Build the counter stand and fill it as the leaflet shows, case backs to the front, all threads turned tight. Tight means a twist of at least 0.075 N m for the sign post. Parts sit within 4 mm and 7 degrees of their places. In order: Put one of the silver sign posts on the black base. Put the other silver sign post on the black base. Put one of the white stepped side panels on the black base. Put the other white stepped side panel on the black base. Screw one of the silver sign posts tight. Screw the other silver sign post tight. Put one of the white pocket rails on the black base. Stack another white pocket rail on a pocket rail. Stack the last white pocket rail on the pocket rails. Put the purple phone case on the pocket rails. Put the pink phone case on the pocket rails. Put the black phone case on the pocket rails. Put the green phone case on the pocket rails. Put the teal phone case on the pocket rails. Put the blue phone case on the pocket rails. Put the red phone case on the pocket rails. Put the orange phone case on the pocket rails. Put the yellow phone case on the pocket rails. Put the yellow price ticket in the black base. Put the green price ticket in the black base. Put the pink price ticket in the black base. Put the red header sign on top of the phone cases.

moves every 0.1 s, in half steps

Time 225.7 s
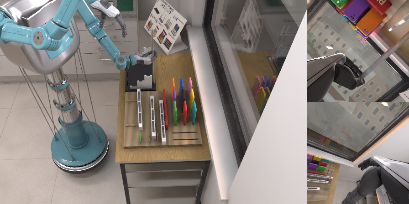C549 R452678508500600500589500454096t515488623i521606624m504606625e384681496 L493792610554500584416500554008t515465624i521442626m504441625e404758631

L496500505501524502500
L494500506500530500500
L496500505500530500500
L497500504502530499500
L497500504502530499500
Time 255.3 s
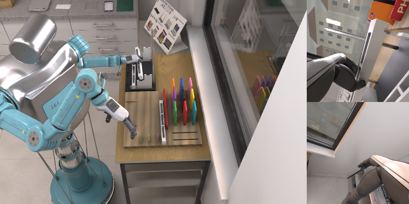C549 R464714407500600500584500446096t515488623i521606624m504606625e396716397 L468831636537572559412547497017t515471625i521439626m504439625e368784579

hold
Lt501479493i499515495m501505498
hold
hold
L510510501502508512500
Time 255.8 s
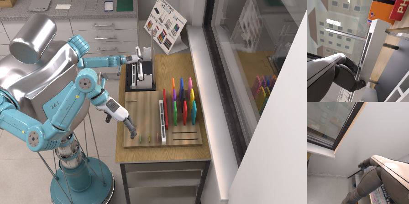C549 R464714407500600500584500446096t515488623i521606624m504606625e396716397 L469831636537571559412548498017t515471625i521440626m504439625e368784578

L518522504504514523500
L514526504503512517500
L504524503
L501514497
hold
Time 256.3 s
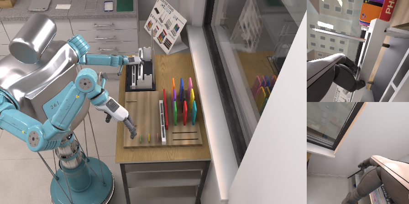C549 R464714407500600500584500446096t515488623i521606624m504606625e396716397 L471836636534574558408538505017t514471624i521440626m504438625e371781586

L500506500
hold
hold
L500500500
L500494500499500503500
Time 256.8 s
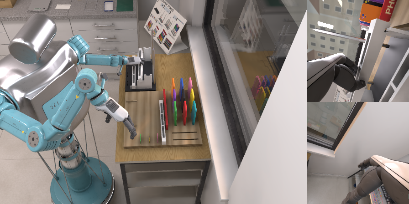C549 R463714407500600500584500446096t515488623i521606624m504606625e396716397 L471836636534574558408538505017t514471624i521440626m504438625e371781586

hold
L501498497500500500500
L501504497500498500500t503479493
L501508497500496500500
L501508497
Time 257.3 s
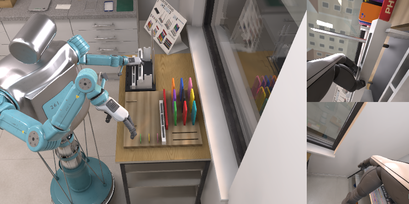C549 R464714407500600500584500446096t515488623i521606624m504606625e396716397 L471837636532575558407537503017t514471624i521440626m505438625e372781586

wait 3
L500498500
hold
hold
L500498500
hold
Lt504479493
hold
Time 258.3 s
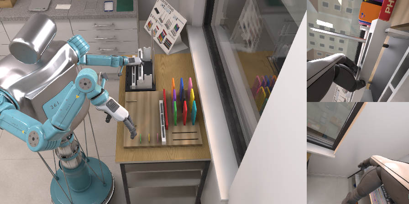C549 R464714407500600500584500446096t515488623i521606624m504606625e396716397 L471837636532575558407537503017t515471625i521440626m505438625e372781585

hold
L498500501499500498500
L497502502496500497500
L493504499497500502500
L493502499499500507500
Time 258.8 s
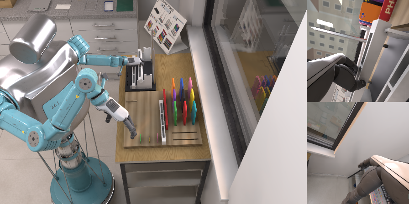C549 R464714407500600500584500446096t515488623i521606624m504606625e396716397 L470838636532576557407537502017t515471625i521440626m505438625e371781586

L500500500500500521500
L505502502500500532500
L507504501499500535500
L506506499499500530500e550432569
L504508500499500519500
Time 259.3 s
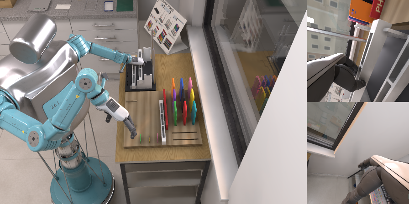C549 R464714408500600500584500446096t515488623i521606624m504606625e396716397 L471839636512581557401513503017t515471624i521440626m505438625e379766602

L502508499
hold
L500500500
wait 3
Lt502490497i500508497m500502499
Lt499500500i500501500m500501500
Lt500501500i500499500m500499500
L500502500t500501500i500498500m500498500
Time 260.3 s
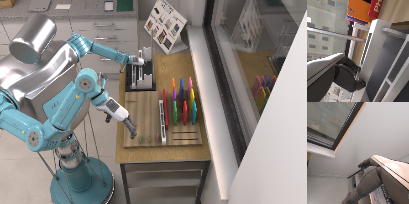C549 R464714407500600500584500446096t515488623i521606624m504606625e396716397 L471840636511582556401512503019t515472625i521439626m505438625e381764604

Lt500501500i500498500m500497500
Lt500502500i500497500m500497500
Lt501507500i500490500m500492500
Lt501506500i500492500m500494500
Lt500503500i500494499
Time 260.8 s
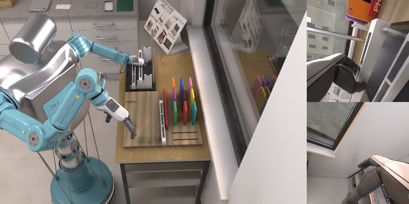C549 R464714407500600500584500446096t515488623i521606624m504606625e396716397 L471840636511582556401512503033t515478625i521430626m504430625e381765604

Li500499499
Lt500499500
hold
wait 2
L497480486t500505500i500495500m500494500
L494458469499498498500t500510500i500489500m500489500
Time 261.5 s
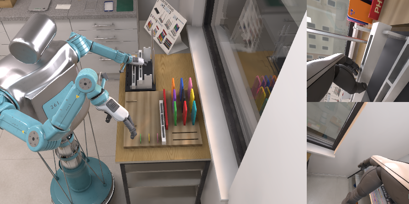C549 R464714407500600500584500446096t515488623i521606624m504606625e396716397 L471837634511582556401512503039t515480625i521426625m504426625e380764604

L494448456493490495500t500515500i500485500m500484500e470490496
L496450447486480492500t500518500i500483500m500483500e467518477
L497456445483474489500t500518500i500482500m500482500e468540463
L498462446480472488500t500518498i500485500m500482499e476542461
L498464446480470488500e487538464
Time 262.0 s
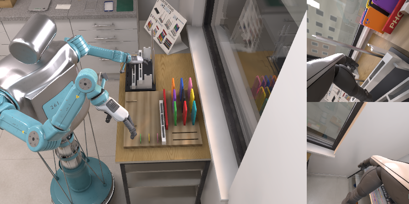C549 R464714407500600500584500446096t515488623i521606624m504606625e396716397 L470826620508588547404519481092t515506624i521400625m504399625e372768598

L499462445480470488500t500507499i500495500m500494500
L499464445480470488500i500497499
L499464448480470488500
L499464448482470487500
L498464446482470487500i500497499
